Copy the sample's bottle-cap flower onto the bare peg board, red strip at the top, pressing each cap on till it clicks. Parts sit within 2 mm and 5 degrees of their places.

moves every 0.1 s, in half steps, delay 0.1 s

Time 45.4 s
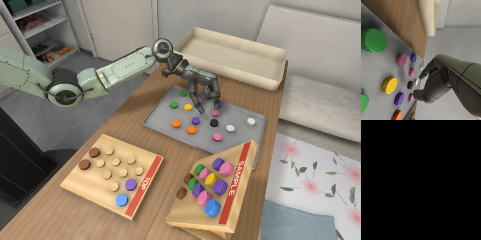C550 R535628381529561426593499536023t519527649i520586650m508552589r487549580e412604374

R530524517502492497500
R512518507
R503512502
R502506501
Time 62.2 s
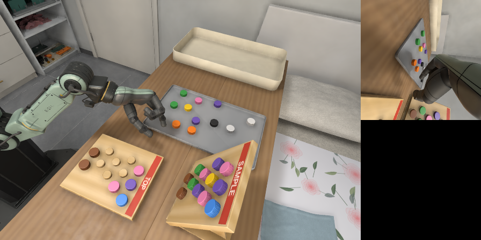C550 R487622353556562445568504573023t519527648i520586650m508552589r487549580e366628348

R561510587505498496500
R561512587505498496500
R559516586505498496500
R556524584505498496500
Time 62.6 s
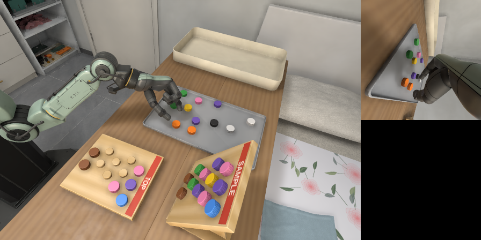C550 R501624373557562447568501574023t519527648i520586650m508552589r487549580e378625354

R551530577
R539530554504498497500
R522526531
R509520512
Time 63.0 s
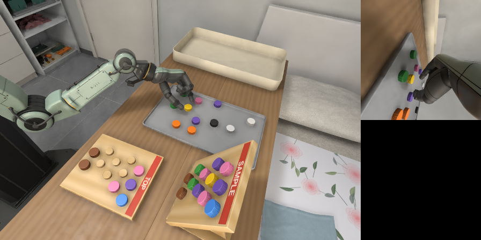C550 R512630390558562448568498574023t519527648i520586650m508552589r487549580e387621361

R503514502
hold
R501502498
hold
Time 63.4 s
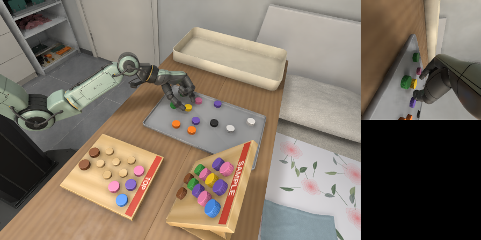C550 R513633391559562449567497574023t519527648i520586650m508552589r487549580e387621362

R500500500
R500502500t500501500i500498500
R500514500t500504500i500495500
R500524500t500508500i500495500
R500520500t500504500i500494500
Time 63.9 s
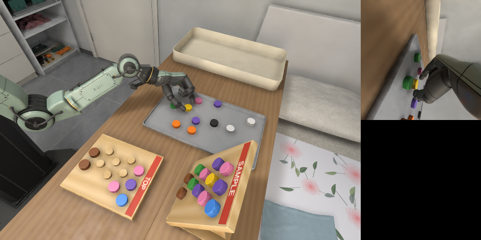C550 R513635391559562449567497574019t519529648i520583650m508552589r487549580e387621361

Rt500503500i501494500
Rt500499500i500498500
Rt501505499i501495499m500500499r500500499
Rt501510497i501491497m500500496r500500496
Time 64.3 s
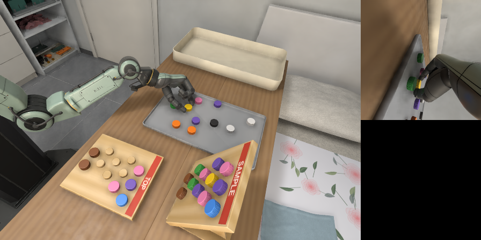C550 R513637391559562449567497574015t519532649i520579650m508552589r487549580e386622361

Rt502514496i502487496
R501498498m500500496r500500496
R497488494t501513497m500500496r500500497
R492474489m500500496r500500497
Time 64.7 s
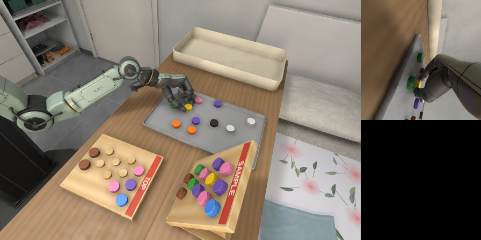C550 R513637391559562449567497574012t520534648i521578650m508552585r487549575e386622361

R480464470500502500500m500500496r500501497
R466460451500506500500
R455464433500508500500m500500496r500501497
R449470423500510500500
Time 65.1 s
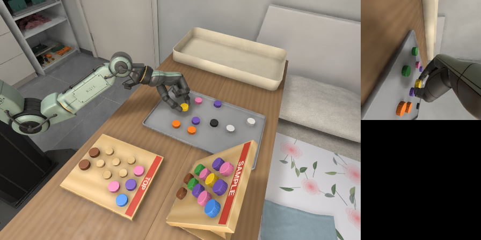C550 R508628383558562448569496572012t520534648i521578650m508552580r487550571e383623359

R445480418500510500500m500501497r500501497
R443486417499510502500
R443488417499512502500
R444490416497512501500
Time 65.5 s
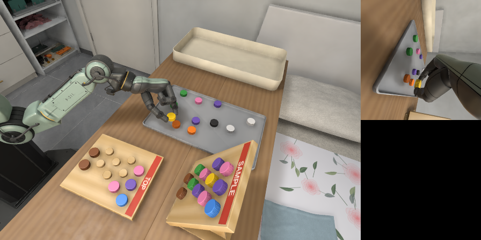C550 R495624365555563444573496568013t520534648i521578650m508553576r487551568e373627352

R444494416497510501500
R444498416499510502500
R444500416500512500500
R443502417500512500500
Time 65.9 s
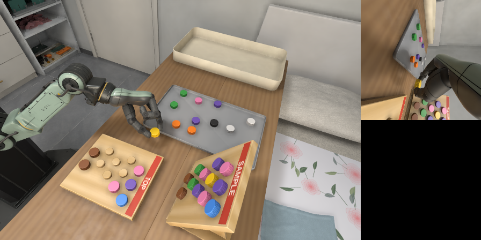C550 R482623346550563441578496562013t520534648i521578650m508553576r487551568e361629347

R441506417497510501500
R443510417497510501500
R447514422500510500500
R454516431500510500500
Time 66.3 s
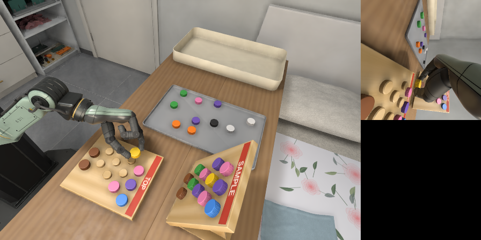C550 R470624328546563437582496557013t520534648i521578650m508553576r487551568e347629345

R467518452
R481516473497504501500
R490512485
R497510494
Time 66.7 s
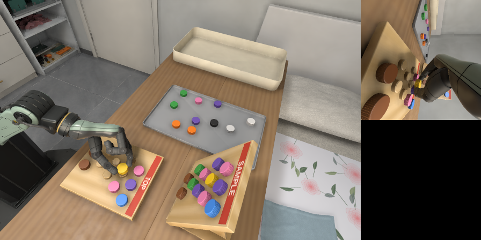C550 R463628319544562435584496554013t520534648i521578650m508553576r487551568e339629346

R498506499500502500500
R500502500
hold
hold
R502508501t501510498i501490498r500501499
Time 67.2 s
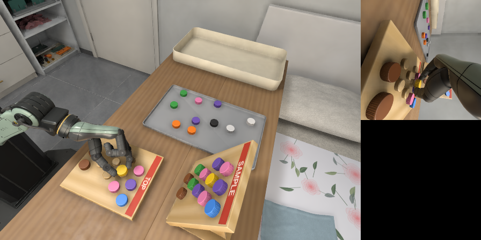C550 R463629318543562435585496553013t520534648i521578650m508553576r487551568e338629346

R502518501t500504499i500496499r500501500
R500520500t500499500i500501500r500499500
R499514502r500499501
R500508500t500499500
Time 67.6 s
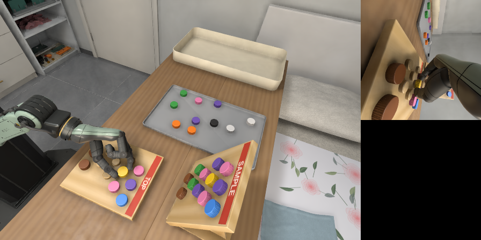C550 R463632318543562435585497553014t519533648i520579650m508553576r487551568e336628347

R500504500i500501500
Rt501498500i500503500
R500496500499500502500t501497500
R502484501496500507500
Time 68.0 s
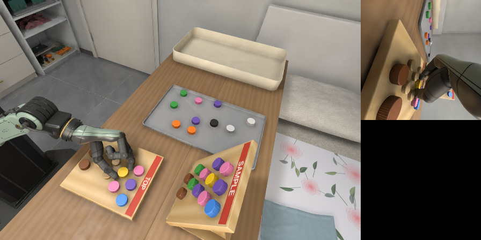C550 R463633318543562435585497553016t519532648i520580650m508553576r487551568e336628347

R500474500493500512500
R483476493490500517500m500499504r500499503
R468482484490500517500i500501500m500499508r500499506
R469492485494500510500i499501500m500498509r500499507
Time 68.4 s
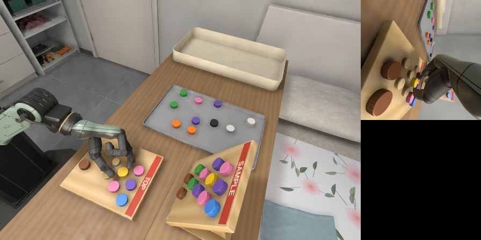C550 R461628318538562431585507553019t520529648i520582650m508553577r487550569e341629346

R481504489m500500507r500499507
R491518495m500501505r500499505
R498526499m500500503
R500522500m500500502
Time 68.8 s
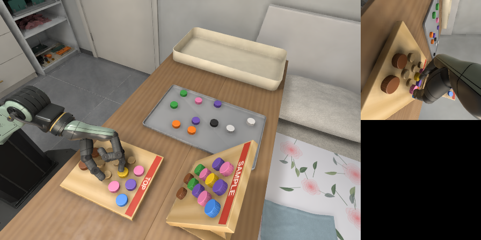C550 R457628315535562430584512553019t520529648i520583650m508552587r487549577e339629346

R500520500500500504500i500502500r500500501
hold
hold
R498500499t499498501i499504501
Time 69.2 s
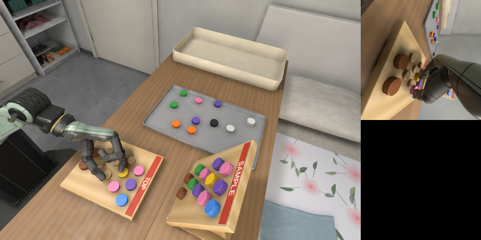C550 R457629315537561429584510553019t520529648i520582649m508552589r487548579e338628346

R503484504i499505501
R526470524501498503500
R548466545501496498500i500501500
R563476559502496497500i500499500
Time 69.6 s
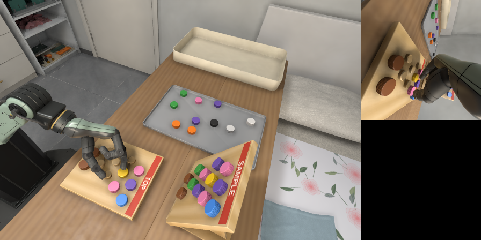C550 R459626317536562430584512553023t519527649i519587650m508552589r487548580e343629345

R571486565505494496500
R572494568505494496500
R572496568505494496500
R572498568503492495500
